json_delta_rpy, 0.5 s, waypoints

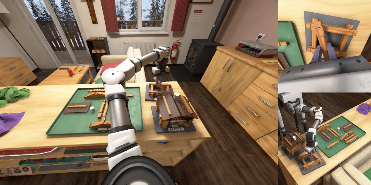R 828 -159 115, 0 0 -100, 26 -97 0, 20. Base. Camera 254 -1 529, 74 -1 -67, -2 -100 0

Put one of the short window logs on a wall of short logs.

{"arm": {"position": {"x": -10.4, "y": -85.0, "z": -20.9}, "rotation": {"roll": 0.2, "pitch": 0.0, "yaw": -21.3}, "grip": 0.10}, "base": {"forward": -0.3, "left": 0.4, "turn_left": 0.0}}
